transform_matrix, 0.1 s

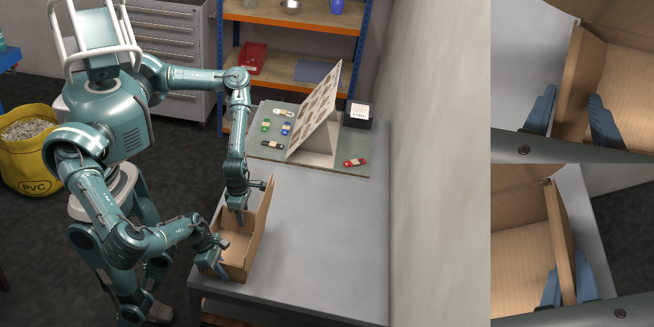R 448 -198 22, 52 -4 -86, -5 -100 2, 9. L 450 18 48, 17 0 -99, -6 -100 -1, 37. Base. Camera 673 -1051 1174, -16 76 -63, 97 23 3
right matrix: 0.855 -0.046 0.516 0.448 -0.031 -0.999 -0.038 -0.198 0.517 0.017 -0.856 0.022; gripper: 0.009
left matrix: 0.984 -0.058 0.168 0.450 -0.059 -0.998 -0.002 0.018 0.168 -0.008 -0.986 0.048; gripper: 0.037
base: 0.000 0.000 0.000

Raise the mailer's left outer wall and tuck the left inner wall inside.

right matrix: 0.841 -0.045 0.539 0.447 -0.020 -0.998 -0.052 -0.199 0.540 0.033 -0.841 0.011; gripper: 0.000
left matrix: 0.975 -0.049 0.216 0.453 -0.061 -0.997 0.050 0.025 0.213 -0.062 -0.975 0.027; gripper: 0.041
